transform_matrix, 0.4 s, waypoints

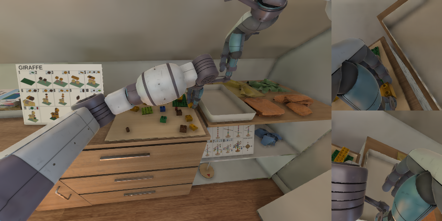R 722 -121 1132, 0 0 -100, 100 0 0, 44, tips 21 26 154, 30 90 155, 5 90 154. L 815 -27 909, 0 0 -100, -97 -26 0, 25, tips 22 -35 153, 29 -81 154, 6 -81 154. Base. Camera 261 18 1253, 79 16 -59, 20 -98 0
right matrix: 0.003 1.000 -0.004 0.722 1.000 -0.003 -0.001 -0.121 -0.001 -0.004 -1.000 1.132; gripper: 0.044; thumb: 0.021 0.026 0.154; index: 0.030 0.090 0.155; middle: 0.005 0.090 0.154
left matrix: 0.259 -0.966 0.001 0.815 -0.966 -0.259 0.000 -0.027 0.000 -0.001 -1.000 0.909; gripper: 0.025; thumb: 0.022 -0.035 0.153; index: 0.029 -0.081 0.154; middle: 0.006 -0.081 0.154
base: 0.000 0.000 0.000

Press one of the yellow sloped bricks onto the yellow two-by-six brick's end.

right matrix: 0.004 1.000 -0.004 0.722 1.000 -0.004 0.000 -0.121 0.000 -0.004 -1.000 1.132; index: 0.030 0.090 0.154
left matrix: -0.166 -0.986 0.003 0.848 -0.986 0.166 0.001 -0.008 -0.002 -0.003 -1.000 0.952; gripper: 0.011; thumb: 0.025 -0.063 0.143; index: 0.029 -0.063 0.148; middle: 0.007 -0.070 0.150
